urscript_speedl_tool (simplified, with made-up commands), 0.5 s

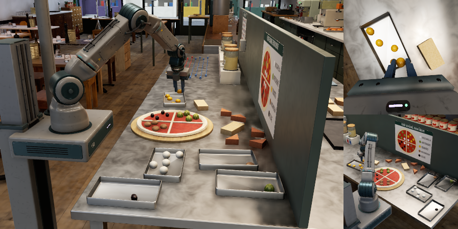R 42 476 1720, 9 96 25, 95 -1 -32, 26. Base. Camera 564, 0 34 94, 100 0 0

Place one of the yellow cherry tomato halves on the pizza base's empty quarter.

speedl(in_tool([-0.214, 0.098, -0.055, -0.01, 0.00, 0.05]), a=5)
rq_move(200)
set_base([0.000, 0.000, 0.000])
